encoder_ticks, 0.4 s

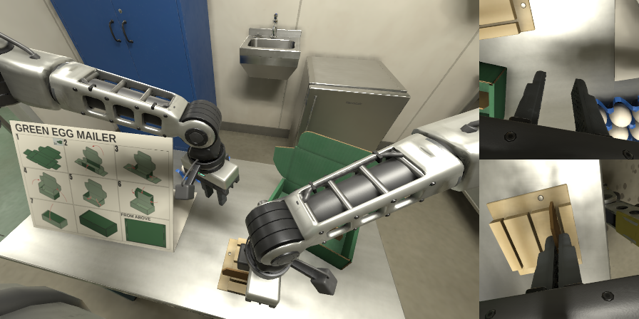R joints 94 4 -117 123 78 -65 27, 232 10 88, 0 0 -100, -100 -6 0, 2. L joints 100 44 -114 123 86 -71 61, 358 149 142, 3 -2 -100, 30 95 -1, 30. Torso joints 473. Base. Head 16 45. Camera 118 22 529, 68 19 -71, 27 -96 0
3120,2092,718,3449,2939,1304,2357,2,3190,2550,753,3448,3021,1243,2740,30,473,0,0,2048,2228,2559

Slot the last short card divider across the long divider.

3162,2145,769,3470,3010,1273,2409,4,3191,2549,752,3448,3021,1243,2740,30,473,0,0,2048,2227,2558
